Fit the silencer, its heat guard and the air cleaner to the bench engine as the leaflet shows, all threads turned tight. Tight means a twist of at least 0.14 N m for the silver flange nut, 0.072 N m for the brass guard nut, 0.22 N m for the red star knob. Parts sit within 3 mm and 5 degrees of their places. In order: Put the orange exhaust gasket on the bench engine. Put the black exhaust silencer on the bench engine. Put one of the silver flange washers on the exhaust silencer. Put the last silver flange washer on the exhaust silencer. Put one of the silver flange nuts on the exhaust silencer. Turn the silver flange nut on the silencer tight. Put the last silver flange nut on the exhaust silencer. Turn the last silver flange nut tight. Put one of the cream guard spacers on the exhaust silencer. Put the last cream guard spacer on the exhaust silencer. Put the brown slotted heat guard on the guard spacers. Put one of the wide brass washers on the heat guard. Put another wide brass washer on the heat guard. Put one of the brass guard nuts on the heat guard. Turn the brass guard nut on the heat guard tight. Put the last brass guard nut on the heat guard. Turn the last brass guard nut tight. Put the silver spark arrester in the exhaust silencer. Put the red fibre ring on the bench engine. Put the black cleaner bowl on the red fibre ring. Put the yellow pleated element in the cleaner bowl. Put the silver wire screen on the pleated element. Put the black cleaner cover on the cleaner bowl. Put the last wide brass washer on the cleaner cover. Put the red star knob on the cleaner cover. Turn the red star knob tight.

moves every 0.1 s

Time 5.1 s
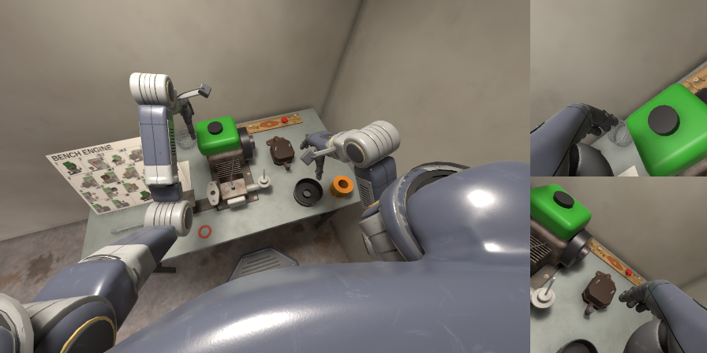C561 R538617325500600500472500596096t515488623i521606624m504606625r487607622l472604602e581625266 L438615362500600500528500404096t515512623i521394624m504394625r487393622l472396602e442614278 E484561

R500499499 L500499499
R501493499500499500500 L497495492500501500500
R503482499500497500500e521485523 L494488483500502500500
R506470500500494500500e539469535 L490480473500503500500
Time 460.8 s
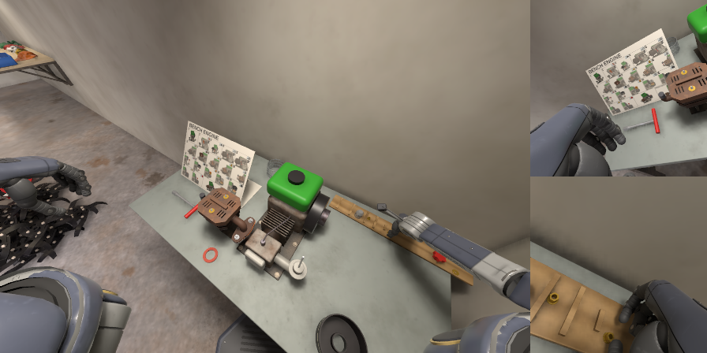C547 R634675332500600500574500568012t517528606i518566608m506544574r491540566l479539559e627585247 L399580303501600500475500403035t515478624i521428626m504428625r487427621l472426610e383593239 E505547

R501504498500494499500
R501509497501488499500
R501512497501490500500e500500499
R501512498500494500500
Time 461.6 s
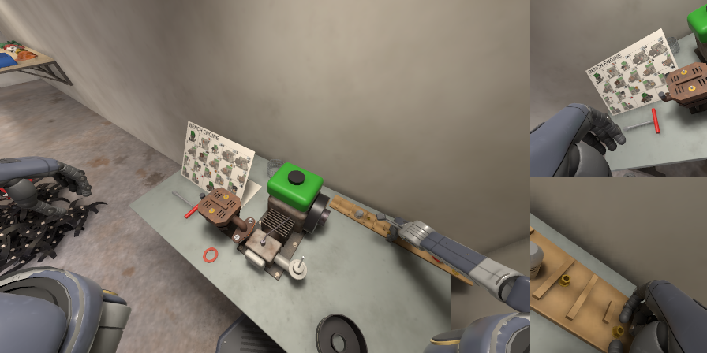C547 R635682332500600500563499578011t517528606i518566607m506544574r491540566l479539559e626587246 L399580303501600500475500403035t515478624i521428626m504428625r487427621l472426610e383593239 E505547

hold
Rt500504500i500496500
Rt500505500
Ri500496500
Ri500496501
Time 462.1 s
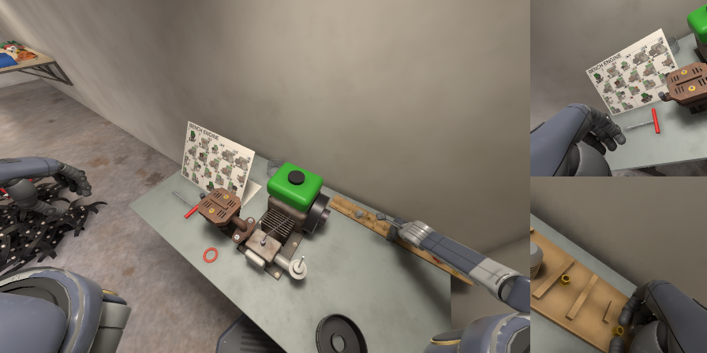C547 R635682332500600500563499578006t517532606i518562607m506544574r491540566l479539559e626587246 L399580303501600500475500403035t515478624i521428626m504428625r487427621l472426610e383593239 E505547

Ri500496501
Rt500501501i500496501
Rt500502500i500496500
Rt500503500
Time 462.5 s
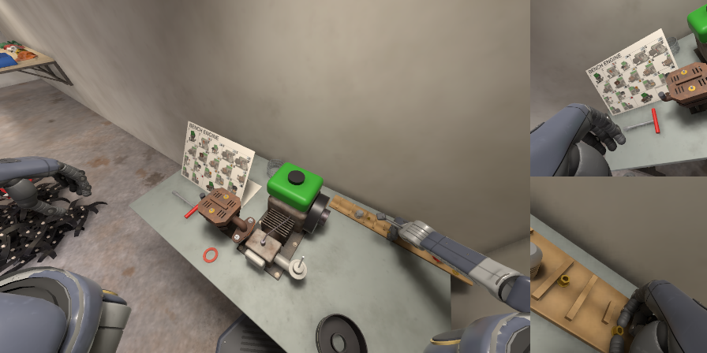C547 R635682332501600501563499578002t517534606i518559608m507544574r491540566l479539559e626587246 L399580303501600500475500403035t515478624i521428626m504428625r487427621l472426610e383593239 E505547

Rt500503500i500498500
Rt500500499i500498499
Rt501502498i501496498m500500497r500500498l500501498
Rr500500497l501500497
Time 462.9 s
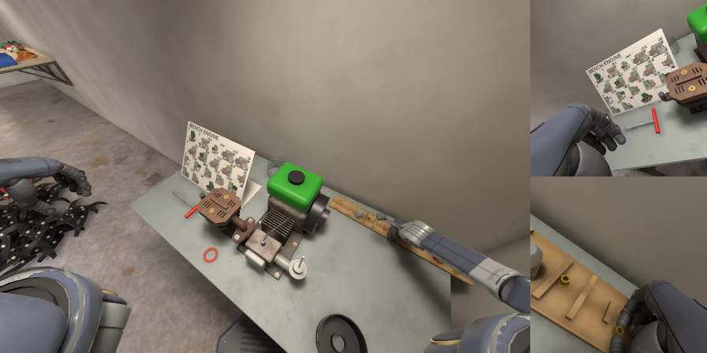C547 R635682332501600501563499578002t517534607i518558608m507544574r491540566l479539559e627587246 L399580303501600500475500403035t515478624i521428626m504428625r487427621l472426610e383593239 E505547

Rt501503499m500500497
Rm500500497r500500497l500500497
Rm500500497r500500497
Rm500500497l500500498
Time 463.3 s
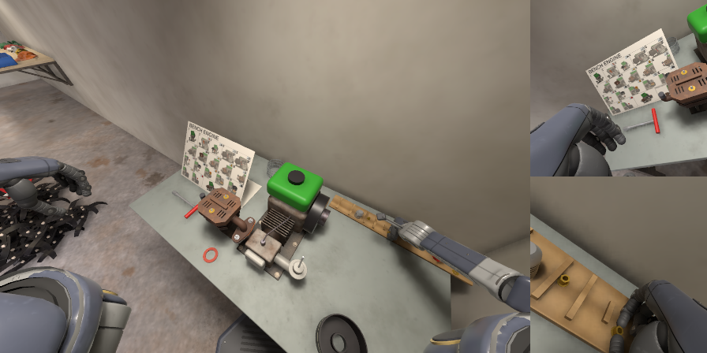C547 R635682332501600500563499578002t518534606i519558607m507544570r491540562l479539556e626587246 L399580303501600500475500403035t515478624i521428626m504428625r487427621l472426610e383593239 E505547

Rm500500497r499500497l500501498
R499500499
R499492499m500500497r500501498
R498482499500499500500m500501498r500501499l500501499
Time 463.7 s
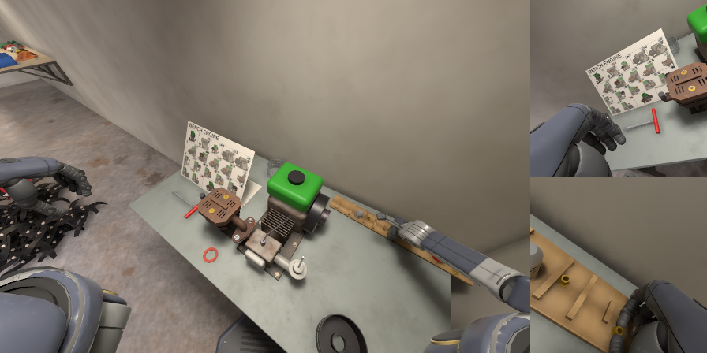C547 R634681332500600500563500578002t518534606i519558608m507544566r490540559l478540553e627586246 L399580303501600500475500403035t515478624i521428626m504428625r487427621l472426610e383593239 E505547

R496470499500497500500
R491461500500494500500t500504498i500496498r500501499l500501499e508469498
R482457501500492500500e507464499
R473456501500490500500e505465499
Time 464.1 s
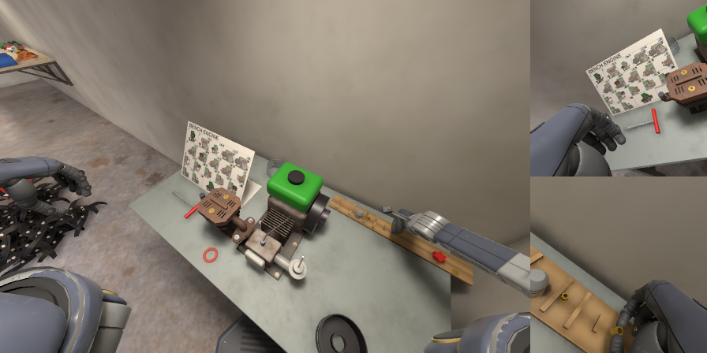C547 R632668332501600501558499582002t518534606i518558608m507545565r490541558l478541552e630574244 L399580303501600500475500403035t515478624i521428626m504428625r487427621l472426610e383593239 E505547

R466459502500489500500r499501499e503468501
R461464503500489501500e501472505
R458468504500488501500
R455471503500487500500i501496499
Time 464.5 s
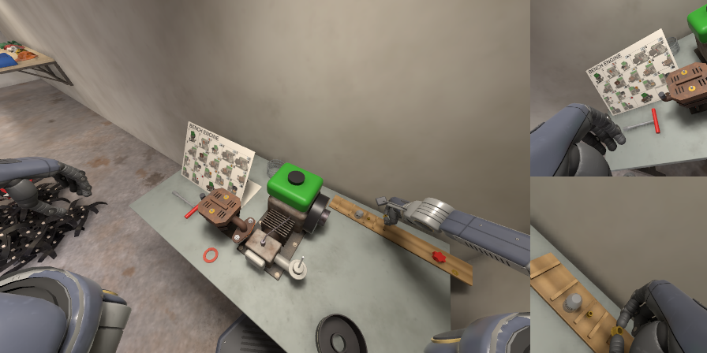C547 R616651333500600501544499590002t517534606i518558608m507545565r490542557l478541552e631562245 L399580303501600500475500403035t515478624i521428626m504428625r487427621l472426610e383594239 E505547

R453474503499487500500t500502499i500497499m500500501r500500501l501500501e497482514
R452476504499487500500m500499502r500500502l501499502e496481518
R451478504500486501500e494484520
R451480504500485501500m500500502r500500502e494486520
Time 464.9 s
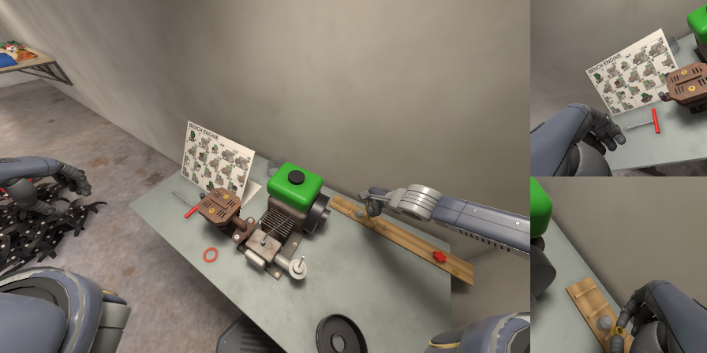C547 R595639335501600500524500597002t517534606i518558608m507544566r490542559l479541553e629553252 L399580303501600500475500403035t515478624i521428626m504428625r487427621l472426610e383593239 E505547

R451482504500485500500e493489523
R450483504500485500500e491490526
R449485504500485501500e489492527
R449486504500485501500e487493529
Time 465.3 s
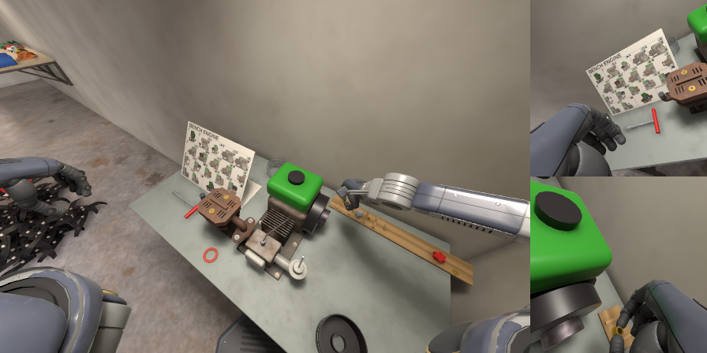C547 R570631338500600500498500600002t517534606i518558608m507544567r490542560l479540554e625549263 L399580303501600500475500403035t515478624i521428626m504428625r487427621l472426610e383593239 E505547

R448487503500485500500e488503529
R448487504500485500500e488511529
R449489504500485501500e483509531
R449490504500485501500e479501532 L501499499
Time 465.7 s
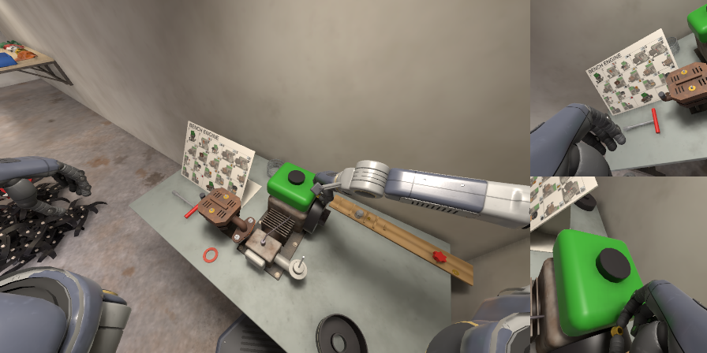C547 R546625340500600500475500597002t517534606i518558608m507544567r490542560l479540554e619551276 L399580303501600500475500403035t515478624i521428626m504428625r487427621l472426610e383593239 E505547

R448491504500485500500e476498533
R448492504501485500500e472500533
R448493504501486500500e471501531
R448494504500486501500e469502529
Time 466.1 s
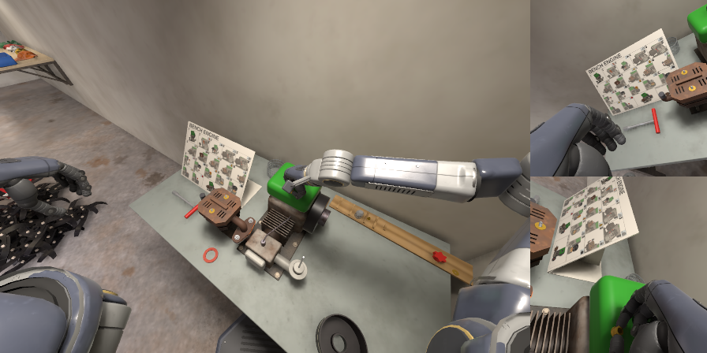C547 R523622342501600500454500589002t517534606i518558608m507544567r490542560l479540554e606550291 L400580303501600500475500403035t515478624i521428626m504428625r487427621l472426610e383593239 E505547

R448495504500486501500e465504528
R448496504500487500500e464505526
R448498504500488500500e462507524
R448499504501488501500e461508521
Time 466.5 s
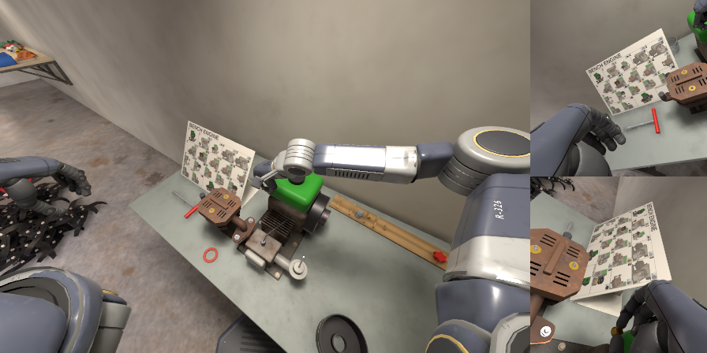C547 R502620344501600499439501579002t517534606i518558608m507544567r490542560l479540554e590552303 L400580303501600500475500403035t515478624i521428626m504428625r487427621l472426610e383593239 E505547

R448501503501488501500e460508518
R449503503500489501500e457512516
R451507504500490500500t501503499i501496498e456514513
R456511503500492500500r500500499e460516509
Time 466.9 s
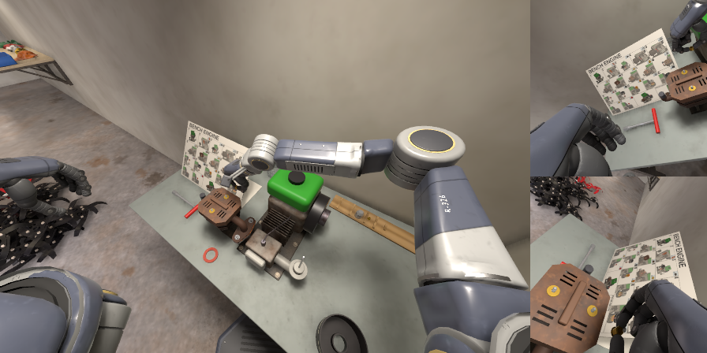C547 R476622346501600499424501565002t517534606i518557608m507544567r490542560l479540554e571557310 L400580303501600500475500403035t515478624i521428626m504428625r487427621l472426610e383593239 E505547

R468515502501494501500t500504499m500500499l500500499e471516505
R482516501501496501500i501495497m500500498r500500498e480513503
R493510500r500501498l500501498
Rm500500498
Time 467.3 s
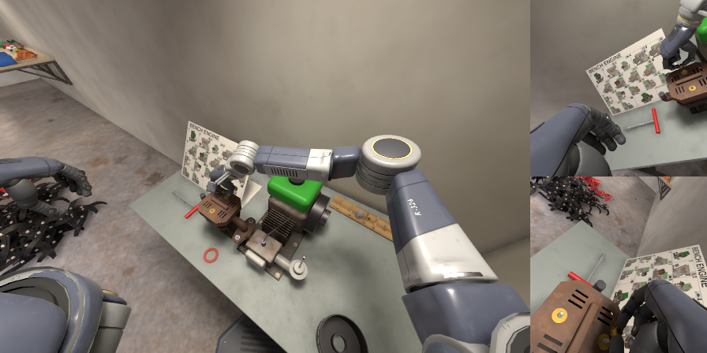C547 R466629347500600499420501560002t517534607i519557608m507544566r490542558l478541553e562562311 L400580303501600500475500403035t515478624i521428626m504428625r487427621l472426610e384593239 E505547

R502500499t501505498
Rt501504498i500496498
Rt501503499i500497499m500500501r500500501l501499501
Rm500500502r500499502
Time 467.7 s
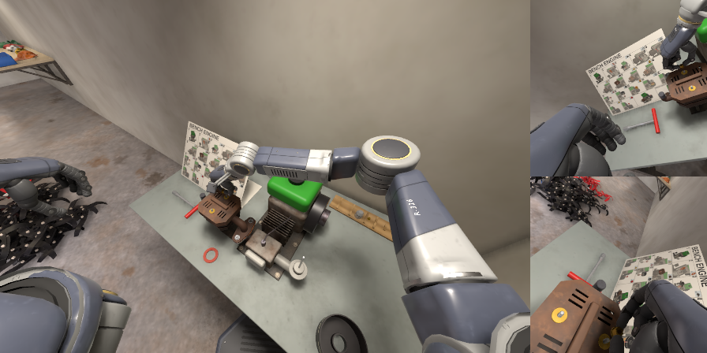C547 R466629347500600500420500560002t517534607i518557608m507544565r490542558l478541552e561563311 L400580303501600500475500403035t515478624i521428626m504428625r487427621l472426610e383593239 E505547

R502499499500499500500m500500503l501499502
R502499498
hold
hold
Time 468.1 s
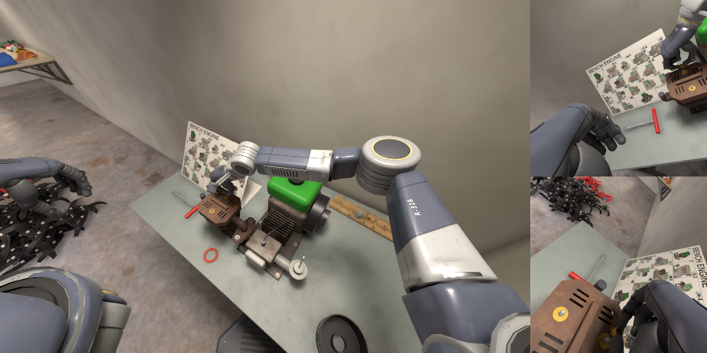C547 R466629347500600499420501560002t517534607i518557608m507544567r490541560l479540554e562563311 L400580303501600500475500403035t515478624i521428626m504428625r487427621l472426610e383593239 E505547

hold
R502505501502501499500
R504511503504501499500
R503513502
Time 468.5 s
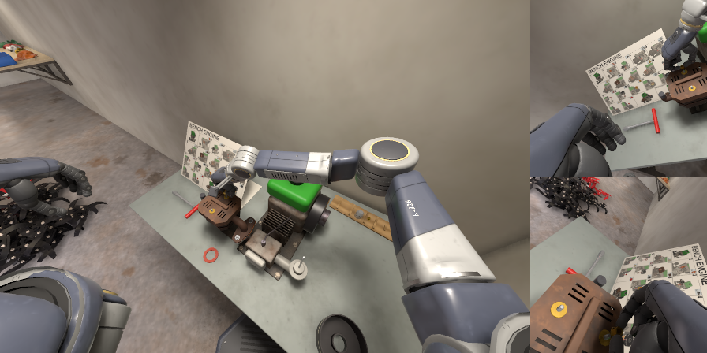C547 R467632348501600503420499560002t517534607i518557608m507544567r490541560l479540554e562563311 L400580303501600500475500403035t515478624i521428626m504428625r487427621l472426610e383593239 E505547

R502510500501500500500
R501506498
hold
hold
hold
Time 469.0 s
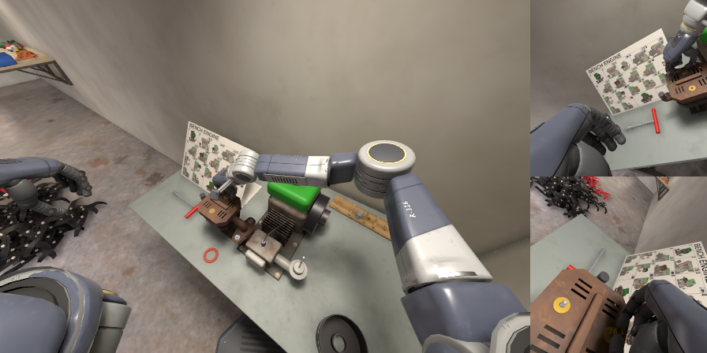C547 R467635348502600503420499560002t517534607i518557608m507544567r490541560l479540554e561565311 L400580303501600500475500403035t515478624i521428626m504428625r487427621l472426610e383593239 E505547

R501499500
R501500500
R501502499
R501503499
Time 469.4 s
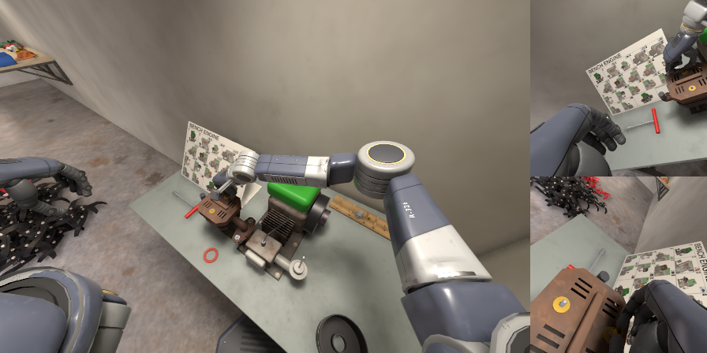C547 R467635348501600503420499560002t517534607i518557608m507544567r490541560l479540554e561566311 L400580303501600500475500403035t515478624i521428626m504428625r487427621l472426610e383593239 E505547

R501504499
R501505499
hold
Rr500500501
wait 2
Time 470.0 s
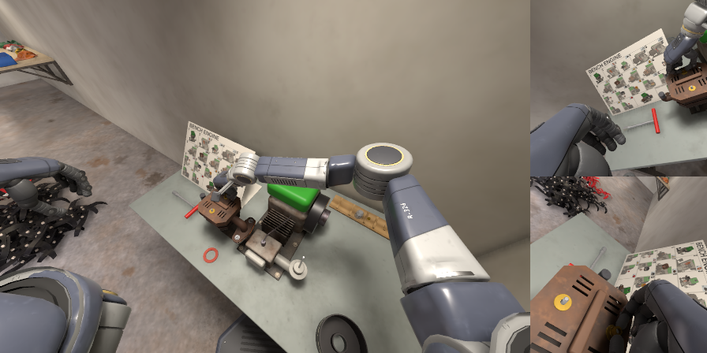C547 R467637349501600503420499560001t517534607i519556608m507544567r490541560l479540554e561567311 L400580303501600500475500403035t515478624i521428626m504428625r487427621l472426610e383594239 E505547

R501500498500509500500e493494501
R501500498500518500500i501497498r500500499
R501500498500522500500t501504498m500500499
R501500498500522500500i501496498r500500498l500501499
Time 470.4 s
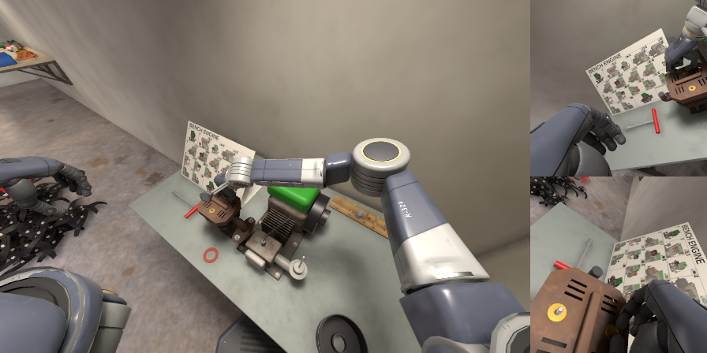C547 R467637349502600502435500576001t517534607i519557608m507544567r490541560l479540554e558564311 L400580303501600500475500403035t515478624i521428626m504428625r487427621l472426610e383593239 E505547

R501500498500522500500m500500498r500501498e484497500
R501500498500523500500l500501498
R501500498500523500500m500500498
R501500498500521500500t501503499i500497499m500500499
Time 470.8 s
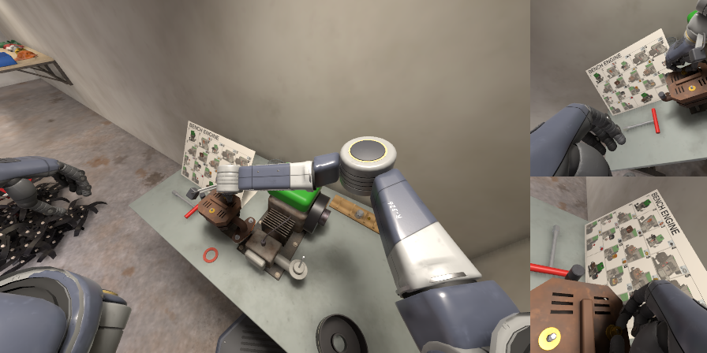C547 R468637348503600501465500594001t517534607i519556608m507544565r490542558l479541553e551563311 L400580303501600500475500403035t515478624i521428626m504428625r487427621l472426610e383593239 E505547

R500500498500512500500t500501500i500499500m500500501l500500501
R500500498500504500500t500499500i500501500m500500501e493496500
Rt500498500i500503500e495496500
Rt501496501i500504500
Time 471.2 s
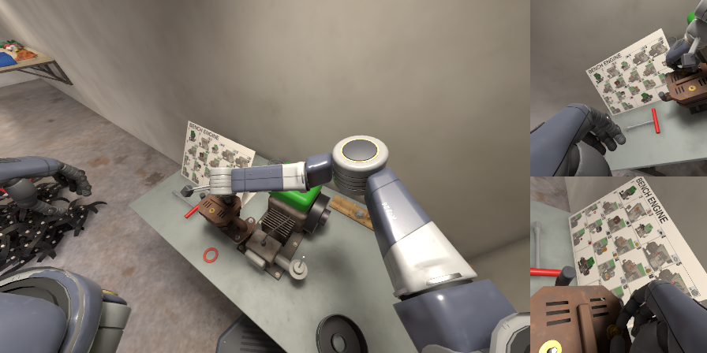C547 R468637348503600501476500597003t516533607i519558608m507544566r490542558l478541553e548562311 L400580303501600500475500403035t515478624i521428626m504428625r487427621l472426610e383593239 E505547

Rt501497500
Rt501499500i500503500m500500503r500499503l500499502
Rt500501499i499502500m500499505r500498503l500499503
Rm500500506r500499503
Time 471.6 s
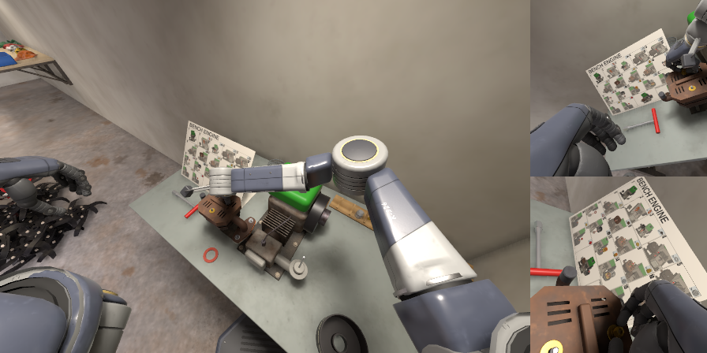C547 R468637348503600501475500597007t517531607i518562608m507544568r490541560l478540555e548563311 L400580303501600500475500403035t515478624i521428626m504428625r487427621l472426610e383593239 E505547

Rt500501500m499500505r500500502
Rr500500502l500500502
Rr500500502
Rm500500501r500500502
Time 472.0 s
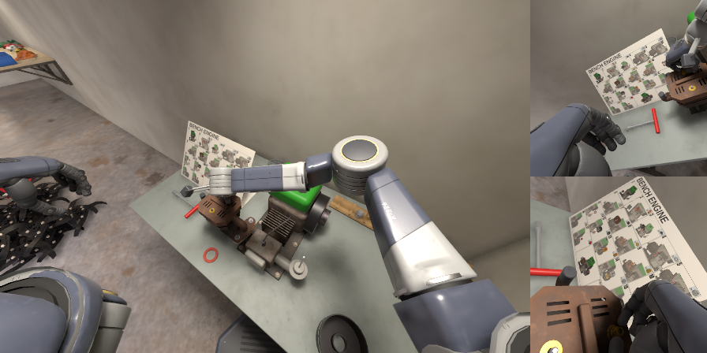C547 R468637348503600501475500597006t517532607i518562608m506544573r490541563l478540558e548563311 L400580303501600500475500403035t515478624i521428626m504428625r487427621l472426610e383593239 E505547

R501499499501496499500m500500501r500500502l501500501
R499497498503477494500
R498495498504458490500m500500501r500500502
R499496498503456494500r500499501l500499501e518492501
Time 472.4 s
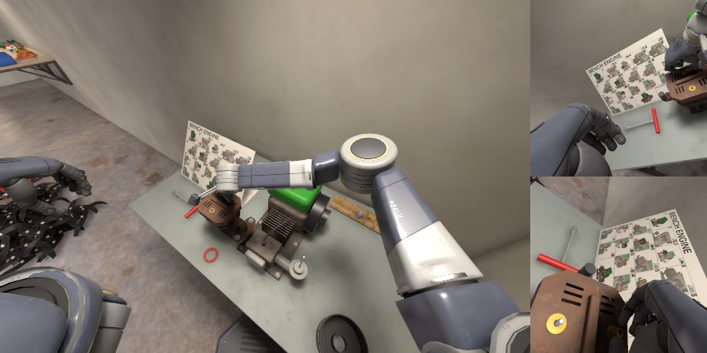C547 R467636348511599508438501578006t517532607i518562608m506543574r490541565l479540558e552562311 L400580303501600500475500403035t515478624i521428626m504428625r487427621l472426610e383593239 E505547

R500498498501463499500e520493500
R501499499500467500500
R501499500500468500500t500505500i500495500
R501499499501469501500
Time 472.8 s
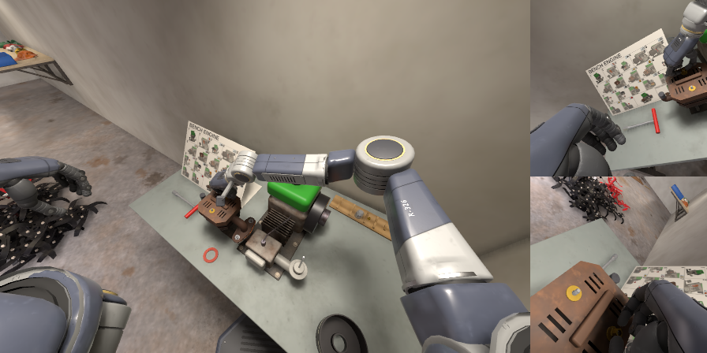C547 R467636348506599512408501538003t517534607i518560608m506543574r490540566l478539559e560563311 L400580303501600500475500403035t515478624i521428626m504428625r487427621l472426610e383593239 E505547

R501500499501469501500i501495500
R501500499500470500500t500499499i500499499
R501500499500474500500t501501498i501498498m500500498r500500499l501500499e494519499
R500500499501484500500t501504496i501495496m500500497r500500497l501500497
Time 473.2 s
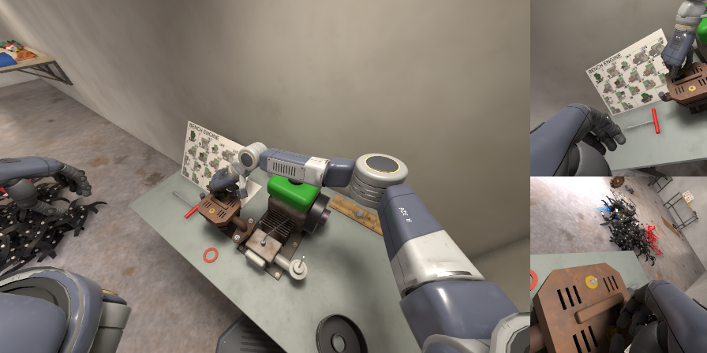C547 R466636348500599514400500499000t518535606i519558607m506543573r490540565l479539559e562573310 L400580303501600500475500403035t515478624i521428626m504428625r487427621l472426610e383593239 E505547

R501499499501505500500t501506497m500500497
R501499498500524500500t501507497i501494497m500500497r500500497
R501499498500531500500m500500497r500500497l501500498e496470503
R501499498500530500500m500500497l501501498
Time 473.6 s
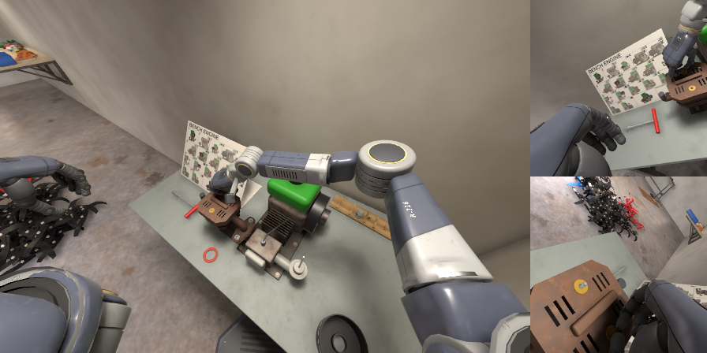C547 R466635348504599514404500527000t518536605i519557607m506543570r491540562l479539556e561565311 L400579303501600500475500403035t515478624i521428626m504428625r487427621l472426610e383593239 E505547

R501500498500530500500i501493497m500500497r500500497l500501498e491490501
R501500498500532500500m500500497r500500497l500500498e491512500 Le501500501
R500500498500538500500m500500497l500500498e485529499
R501500499500544500500i501494497e474527498
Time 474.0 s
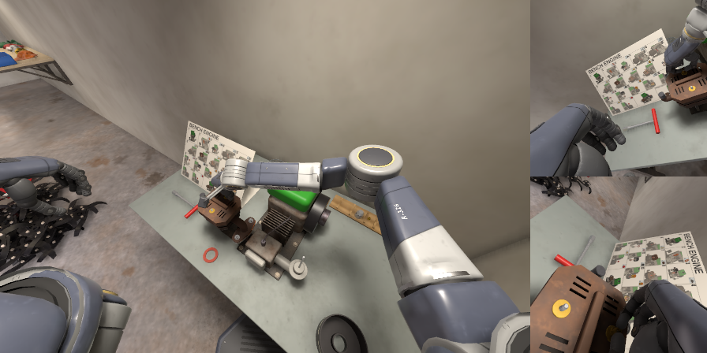C547 R467636348511599509435500576000t518536605i519557607m506543566r491540558l479540553e557568311 L400580303501600500475500403035t515478624i521428626m504428625r487427621l472426610e383593239 E505547

R501500499500543500500t500503499i500497499m500500499
R501500499500536500500t500499500i500501500m500500502r500500501l500500501
R500500499500507500500t500498500i500502500
R500500499500471499500t501497500i500504500e522499502
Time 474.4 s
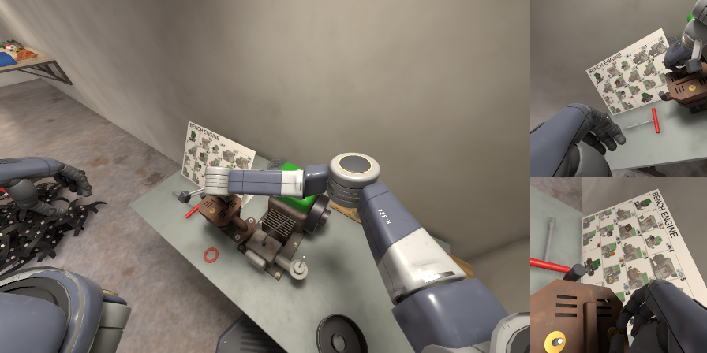C547 R467636348513599506457500590001t518534605i519558608m506543567r491540559l479540553e549572311 L400580303501600500475500403035t515478624i521428626m504428625r487427621l472426610e384593239 E505547

R503500500500457499500e534494502
R503500499500459500500t500498500e527493501
R501499498500462501500t500500501i500499500m500500504r500500503l500499503
R500499499500464501500t500504501i500496500m500500507r499500507l500499506e515503499
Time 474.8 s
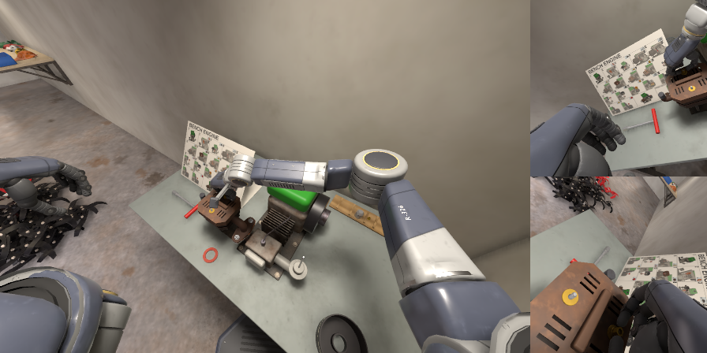C547 R467636348507599512412501548004t518532606i519560608m506543569r491540561l479539555e560570311 L400580303501600500475500403035t515478624i521428626m504428625r487427621l472426610e383593239 E505547

R500499499500466501500
R501499500500467500500t500504500
R501499500500470500500t500500499i500499499r500501501
R501499499501475500500t500503497i501497497m500500498r500501498l500501498
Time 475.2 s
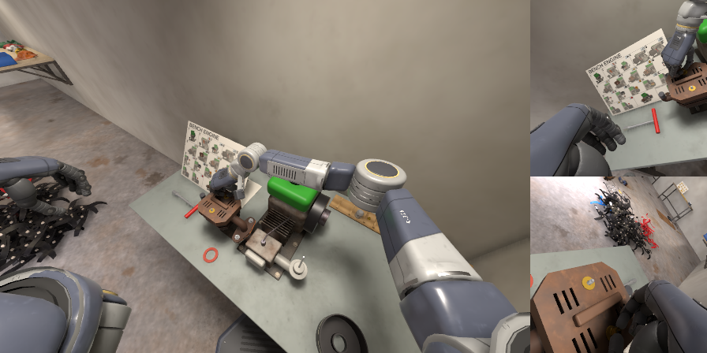C547 R466635348501599514400500504000t518535607i518557608m506543574r490540566l479539560e562576310 L400580303501600500475500403035t515478624i521428626m504428625r487427621l472426610e383593239 E505547

R501500498501490500500t500506496i501494496m500500497r500500497l501500497e496503500
R501500498500513500500t500505498i501495498m500500497r500500497l501501497
R502500499500529500500t500501500i500499500m500500497r500500497l501501497
R502500498500533500500i500498499m500500497r500500497e500488502
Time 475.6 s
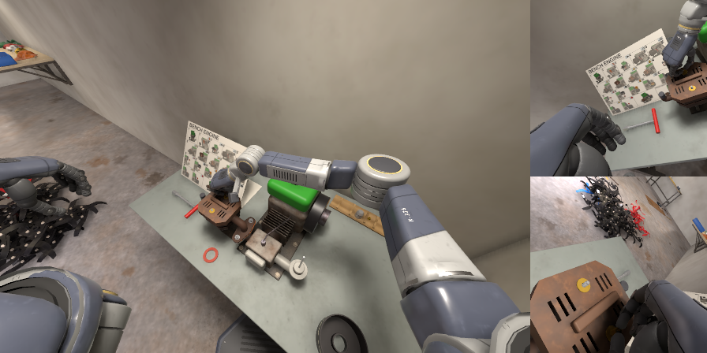C547 R467636348504599514403500526000t518536606i519557607m506543570r490540562l479540556e563573310 L400580303501600500475500403035t515478624i521428626m504428625r487427621l472426610e383593239 E505547

R501500498500533500500t500502499i500497499m500500497r500500497l500500498e495503500
R501500499500534500500i501496498m500500497r500500497l500500498e492520497
R501500499500542500500t501504498i501495498m500500497l500500498e482533494
R501500499500550500500i501496498r500500498
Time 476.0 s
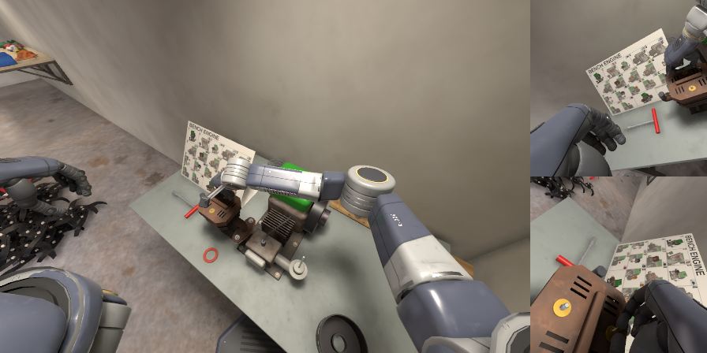C547 R467636348511599508434501575000t517536605i519557607m506543566r490540559l479540553e559580309 L400580303501600500475500403035t515478624i521428626m504428625r487427621l472426610e383593239 E505547

R501500499501547500500t500501499i500498499m500500501r500501500
R501500499501536500500t500499500i500501500r500500501l500500501
R501500499500504500500t500498500i500503500
R501501499500468499500t500497501i499504500e526502501
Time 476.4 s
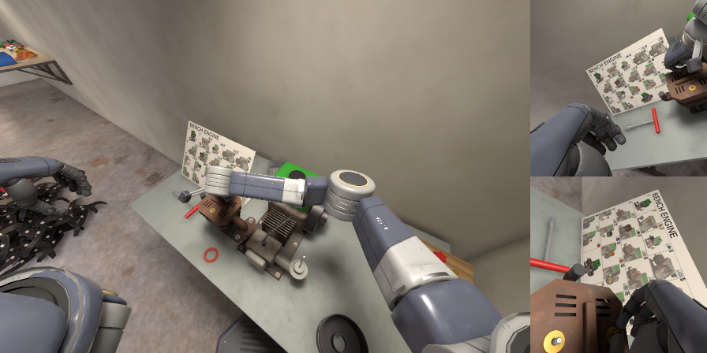C547 R467636348512599506456500590002t517534605i519558607m506543567r490540560l478540554e550583309 L400580303501600500475500403035t515478624i521428626m504428625r487427621l472426610e384593239 E505547

R502500499500455499500e534497502
R502499499500457500500t500498500e528494501
R501499499500459500500t500503501i500497501m500500507r500500506l501499506
R500499499500461500500t500505501i500496501e512497500
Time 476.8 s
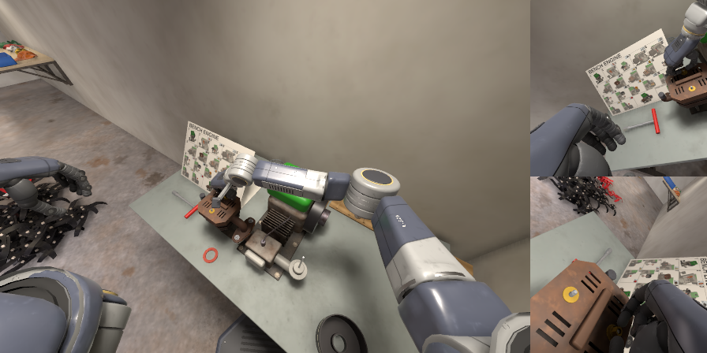C547 R467636348507599513410501544003t517533606i518559608m507543571r490540563l479539557e561581309 L400580303501600500475500403035t515478624i521428626m504428625r487427621l472426610e383593239 E505547

R500499499500463501500t500504500
R501498499500465501500t500501500i500500499
R501499499500471501500t501501498i501497498m500500499l500500499
R500500499500482500500t501503497i501494496m500500497r500500498l500500497
